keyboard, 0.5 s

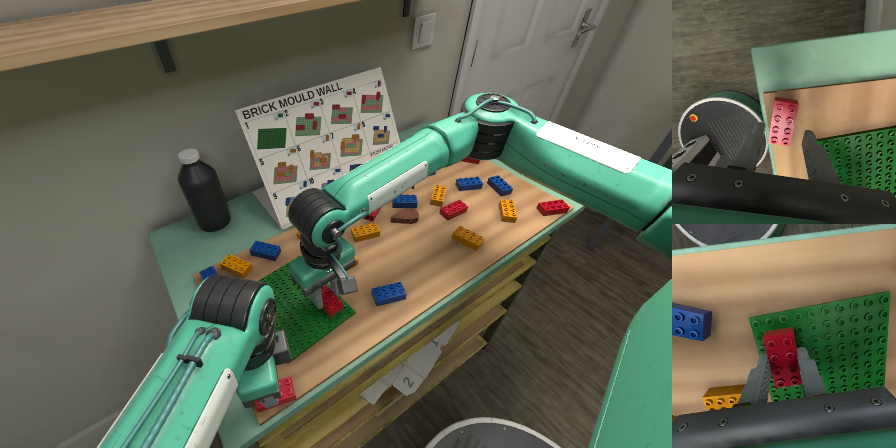R -39 555 369, 1 100 -1, -79 0 -61, 30. L -125 531 199, 0 100 0, -29 0 96, 44. Camera 600, -3 70 72, 100 4 0

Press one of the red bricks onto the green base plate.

R> d1 f20 q1 x10
